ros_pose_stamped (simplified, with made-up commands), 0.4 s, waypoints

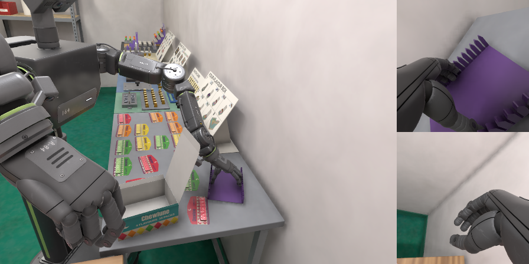R 570 -512 405, 0 0 -100, 100 0 0, 13, tips 13 26 105, 20 52 105, 5 52 105, -8 33 56, -18 32 50. L 651 78 16, 7 1 -100, -99 -10 -7, 81, tips 11 5 104, 18 -99 98, 4 -92 102, -10 -97 97, -24 -98 78. Base. Camera 721 -669 643, -21 85 -49, 96 27 6
right_pose: {position: {x: 0.5702, y: -0.5121, z: 0.4046}, orientation: {x: -0.706, y: -0.708, z: 0.001, w: 0.001}}
right_gripper: {position: 0.0131}
right_thumb: {thumb_x: 0.0127, thumb_y: 0.0264, thumb_z: 0.1047}
right_index: {index_x: 0.0196, index_y: 0.0521, index_z: 0.1051}
right_middle: {middle_x: 0.0052, middle_y: 0.0520, middle_z: 0.1055}
right_ring: {ring_x: -0.0084, ring_y: 0.0334, ring_z: 0.0558}
right_little: {little_x: -0.0181, little_y: 0.0324, little_z: 0.0503}
left_pose: {position: {x: 0.6512, y: 0.0785, z: 0.0158}, orientation: {x: -0.742, y: 0.670, z: -0.024, w: 0.026}}
left_gripper: {position: 0.0806}
left_thumb: {thumb_x: 0.0112, thumb_y: 0.0046, thumb_z: 0.1037}
left_index: {index_x: 0.0178, index_y: -0.0989, index_z: 0.0982}
left_middle: {middle_x: 0.0040, middle_y: -0.0923, middle_z: 0.1015}
left_ring: {ring_x: -0.0101, ring_y: -0.0973, ring_z: 0.0973}
left_little: {little_x: -0.0236, little_y: -0.0975, little_z: 0.0779}
base: {forward: 0.0000, left: 0.0000, turn_left: 0.000}

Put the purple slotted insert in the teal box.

right_pose: {position: {x: 0.5702, y: -0.5120, z: 0.4047}, orientation: {x: -0.706, y: -0.708, z: 0.001, w: 0.001}}
right_thumb: {thumb_x: 0.0128, thumb_y: 0.0265, thumb_z: 0.1047}
right_index: {index_x: 0.0197, index_y: 0.0518, index_z: 0.1053}
right_middle: {middle_x: 0.0052, middle_y: 0.0522, middle_z: 0.1056}
right_ring: {ring_x: -0.0086, ring_y: 0.0341, ring_z: 0.0552}
right_little: {little_x: -0.0179, little_y: 0.0323, little_z: 0.0502}
left_pose: {position: {x: 0.6491, y: 0.0775, z: 0.0136}, orientation: {x: -0.742, y: 0.670, z: -0.006, w: 0.006}}
left_gripper: {position: 0.0785}
left_thumb: {thumb_x: 0.0128, thumb_y: 0.0015, thumb_z: 0.1041}
left_index: {index_x: 0.0176, index_y: -0.0900, index_z: 0.1015}
left_middle: {middle_x: 0.0037, middle_y: -0.0948, middle_z: 0.1005}
left_ring: {ring_x: -0.0109, ring_y: -0.1009, ring_z: 0.0957}
left_little: {little_x: -0.0235, little_y: -0.0974, little_z: 0.0781}
base: {forward: 0.0002, left: 0.0001, turn_left: -0.001}
